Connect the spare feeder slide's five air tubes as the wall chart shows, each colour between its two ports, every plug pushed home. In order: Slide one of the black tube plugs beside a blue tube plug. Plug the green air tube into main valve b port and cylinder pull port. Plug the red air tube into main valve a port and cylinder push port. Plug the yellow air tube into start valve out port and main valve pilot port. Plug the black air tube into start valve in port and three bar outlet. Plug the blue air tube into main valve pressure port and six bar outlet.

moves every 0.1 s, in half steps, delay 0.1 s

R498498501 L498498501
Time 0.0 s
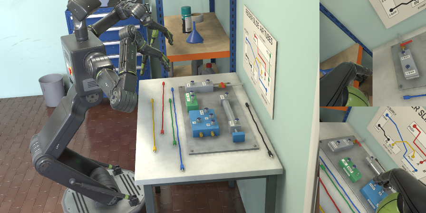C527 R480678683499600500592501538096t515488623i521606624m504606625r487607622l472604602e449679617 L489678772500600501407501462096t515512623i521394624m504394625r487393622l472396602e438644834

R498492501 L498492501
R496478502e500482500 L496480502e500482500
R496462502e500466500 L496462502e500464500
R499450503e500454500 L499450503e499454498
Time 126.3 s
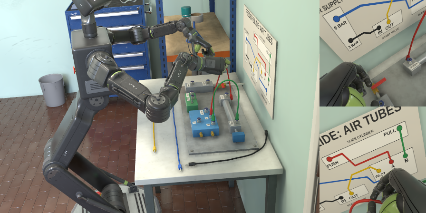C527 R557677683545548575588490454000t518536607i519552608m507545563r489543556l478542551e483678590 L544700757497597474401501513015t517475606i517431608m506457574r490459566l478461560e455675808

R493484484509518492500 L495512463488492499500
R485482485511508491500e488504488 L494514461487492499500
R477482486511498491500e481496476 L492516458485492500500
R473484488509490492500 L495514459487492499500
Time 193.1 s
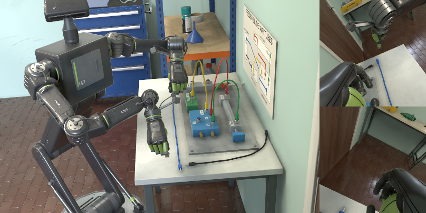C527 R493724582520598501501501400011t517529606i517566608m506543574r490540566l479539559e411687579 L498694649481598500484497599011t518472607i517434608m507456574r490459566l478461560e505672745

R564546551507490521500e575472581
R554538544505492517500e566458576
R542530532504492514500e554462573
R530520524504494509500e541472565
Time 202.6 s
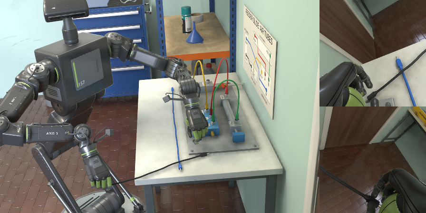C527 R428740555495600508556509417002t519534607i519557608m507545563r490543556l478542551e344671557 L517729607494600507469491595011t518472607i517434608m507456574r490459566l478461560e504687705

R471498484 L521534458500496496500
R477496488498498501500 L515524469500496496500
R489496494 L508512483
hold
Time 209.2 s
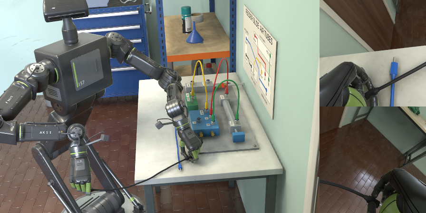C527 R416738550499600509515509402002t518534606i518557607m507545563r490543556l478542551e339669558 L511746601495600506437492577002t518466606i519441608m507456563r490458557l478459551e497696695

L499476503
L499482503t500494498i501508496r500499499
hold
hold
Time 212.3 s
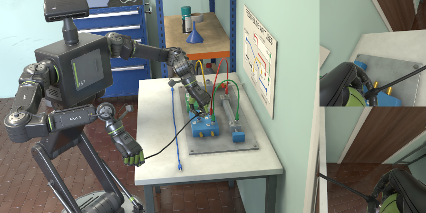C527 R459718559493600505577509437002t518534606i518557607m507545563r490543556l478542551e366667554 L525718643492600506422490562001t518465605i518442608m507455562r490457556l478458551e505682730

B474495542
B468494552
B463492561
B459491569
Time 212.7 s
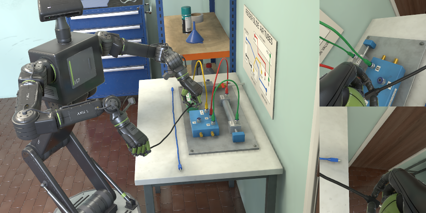C527 R463718575493600504585508448002t518534606i518557607m507545563r490543556l478542551e372667557 L518717668492600504414491551002t518466606i518443608m507455562r490457556l478458551e489682749

B456490573
B454490576
B454490576
B455490574
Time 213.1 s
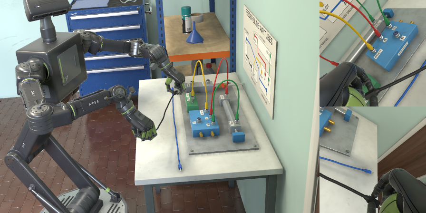C527 R467718603492600503595508469002t518534606i518557607m507545563r490543556l478542551e382667565 L500717705491600502405491530002t518466606i518443608m507455562r490457556l478458551e454682777

B457490570
B461491565
B466493557
B472494547
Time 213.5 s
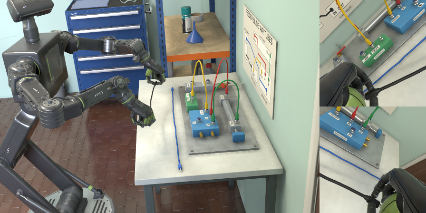C527 R465718628492600501599508489002t518534606i518557607m507545563r490543556l478542551e390667574 L476717735491600500401491510002t518466606i518443608m507455562r490457556l478458551e415682796

B479496535
B486498523
L502500499 B493499511
hold
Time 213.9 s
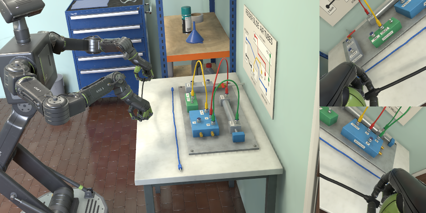C527 R462718639492600500600508498002t518534606i518557607m507545563r490543556l478542551e393667579 L463717746491600500400491501002t518466606i518443608m507455562r490457556l478458551e393682803

hold
hold
R496496500500498500500
hold
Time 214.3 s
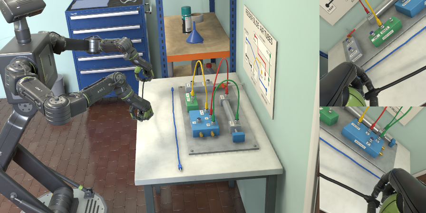C527 R463718639491600500600509498002t518534606i518557607m507545563r490543556l478542551e393667579 L464717746491600500400491501002t518466606i518443608m507455562r490457556l478458551e392683803

hold
hold
hold
hold
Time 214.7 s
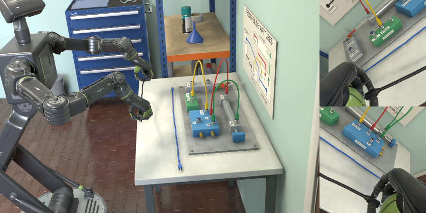C527 R462718639491600500600509499002t518534606i518557607m507545563r490543556l478542551e393667579 L463717746491600500400491501002t518466606i518443608m507455562r490457556l478458551e392682803

R513518501 L513516501
R532540503 L529538502
R553562505 L548564505
R561576506500498500500 L559578505
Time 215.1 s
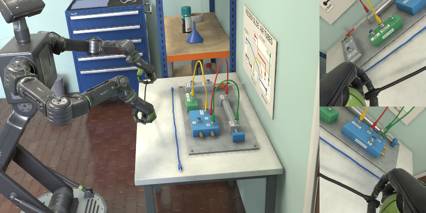C527 R467724639491600500600509499002t518534606i518557607m507545563r490543556l478542551e395669581 L468723747491600500400491501002t518466606i518443608m507455562r490457556l478458551e393684802

R550578504 L548578505501498497500
R531570502 L528570503
R513554501 L510552502
R500540500 L500538500
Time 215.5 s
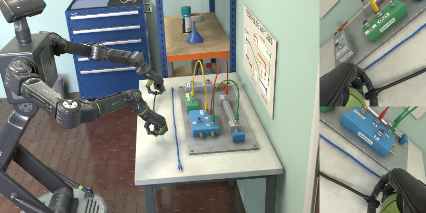C527 R478740640491600500600509500002t518534606i518557607m507545563r490543556l478542551e400676589 L478740747491600500400491500002t518466606i518443608m507455562r490457556l478458551e396690795

R496530502e504510509 L497528499
R498524501 L497524499
R500512500 L500514500
hold
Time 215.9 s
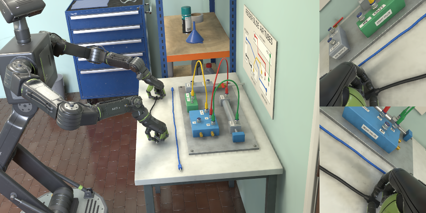C527 R478747640491600500600509500002t518534606i518557607m507545563r490543556l478542551e400679590 L478746747491600500400491500002t518466606i518443607m507455562r490457556l478458551e395693794

hold
hold
R497500499t500504498i501496498 Lt501496499i501504498
Rt500501500i500499500 Lt500499500i500501500
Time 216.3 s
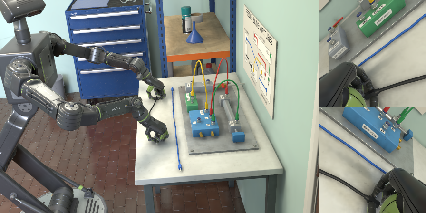C527 R478747640491600500600509500002t518534606i519557607m507545563r490543556l478542551e400680590 L478746747492600500400492500002t518466607i519443607m507455562r490457556l478458551e395694794

Rt500498500i500502500 Lt500502500i500498500
Rt500496501i499504500 Lt500504499i499496500
R498498501t500493501i499507500m500500502r500499501l500499501 Lt500506499i499492500m500500502r500501501l500501501
Ri499506500m500499506r500499502 Lt500505500i499492501m500501506r500501502
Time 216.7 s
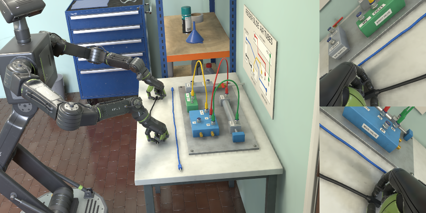C527 R477747640491600500600509500007t518531607i518560608m507545563r490543556l478542551e400680590 L478746747492600500400492500007t518470607i518441607m507455563r490457556l478458551e395694794

Rt500499499r500498506l501498505 Lt500501500i499492501m500502507r500502506l501502505
Rm500500506r500499504l501499504 Li499494502m500501507r500501504l501501504
Rm500500505r500499507 Lm499500505
Rm500500504l500500502 Lt500499500m499499504r500500502l500500502
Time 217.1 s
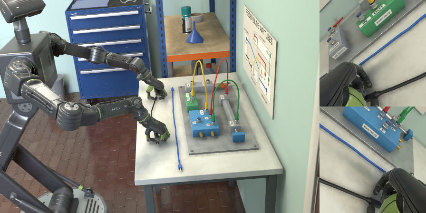C527 R477747640491600500600509500011t518528606i517565608m507544570r490541561l479540555e400680590 L478746747492600500400492500012t518472607i517434607m507457571r490459561l479460555e395694794

Rm500500503r500499503 L498500501
Rr500500502l500500502 Lr500500502l500500502
Lr500500502
Rl501500502 Lr500500502l501500502
R498494501 L498496501i500499502r500500502
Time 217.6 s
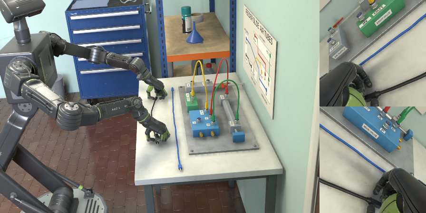C527 R477747640491600500600509500011t518529606i517565608m507544574r490540566l478540558e400680591 L478746747492600500400492500012t518472607i517433607m506456574r490459563l478461557e395693794

R497484499 L496486500r500500502
R495472498 L494476501l500500501
R491466500 L491466500i500502500
R487464499 L487464499i500503499e502482510
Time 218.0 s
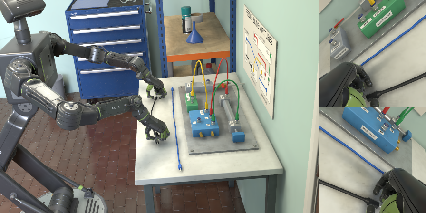C527 R477744640491600500600509500011t518529606i517565608m507544574r490540566l479539559e400679590 L477744747492600500400492500012t518472607i517432609m506456574r490459566l479461559e395693795

R483466501 L482466499501502502500
R485474500 L485474500i500501499
R491486500 L491484500
hold
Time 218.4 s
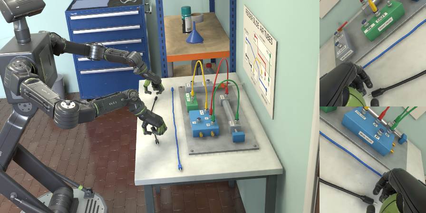C527 R474738640492600500600508500011t518529606i517565608m507544574r490540566l479539559e398676587 L474737747491600501400491501011t518472607i517434608m506456574r490459566l479461560e394690797

hold
hold
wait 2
L499498498
hold
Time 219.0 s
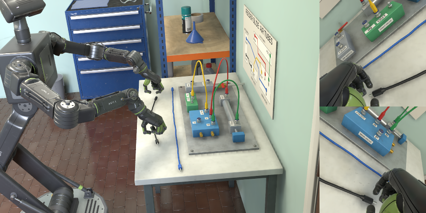C527 R474738640491600500600509500011t518529606i517565608m507544574r490540566l479539559e398676587 L474736747491600500400491501011t518472607i517434608m506456574r490459566l479461560e394689797

L497498499
hold
hold
R500506500500496500500 L503504501499506498500
R504514498500490500500 L504512500499512498500
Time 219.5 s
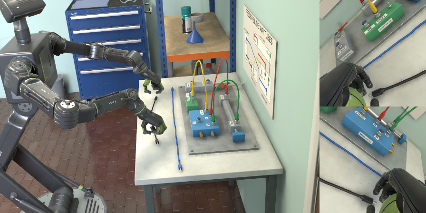C527 R474738640491600500600509500011t518529606i517565608m507544574r490540566l479539559e398676587 L474737747491600500400491501011t518472607i517434608m506456574r490459566l479461560e394689797

R508520499500484500500 L507518501500516500500
R508520499500482500500 L509518500500518500500
R505520498500486500500 L507516501499516498500
R504518498500490500500 L504514500497512499500
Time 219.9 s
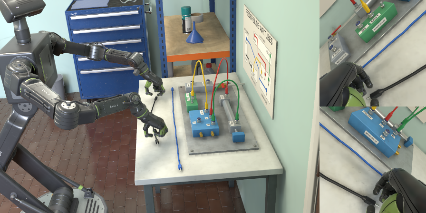C527 R476742640491600499599509510011t518529606i517565608m507544574r490540566l479539559e399677588 L476740747491600501401491512011t517472607i517434608m506456574r490459566l479461560e394690797

R500516500 L501514502
R498514501 L499514498500504500500
R498514501 L497516499
R498512501 L497514499
